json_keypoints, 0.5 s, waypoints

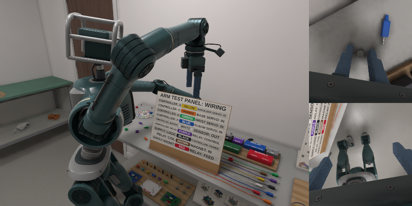R 393 -138 485, 0 0 -100, 0 -100 0, 110. L 634 457 15, 31 5 -95, 18 -98 0, 27. Base. Camera 229 -815 701, 3 93 -37, 100 -4 0
{"right": {"points": [392.6, -137.5, 604.9, 392.8, -72.5, 484.8, 392.8, -202.5, 484.9]}, "left": {"points": [597.2, 451.3, 128.6, 638.5, 434.2, 14.8, 630.3, 480.5, 14.6]}, "base": [0.0, 0.0, 0.000]}

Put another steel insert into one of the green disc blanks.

{"right": {"points": [392.8, -137.4, 604.9, 393.0, -72.4, 484.9, 392.9, -202.4, 485.0]}, "left": {"points": [597.3, 451.6, 131.7, 636.1, 447.5, 17.8, 632.7, 467.2, 17.7]}, "base": [0.1, -0.1, 0.000]}
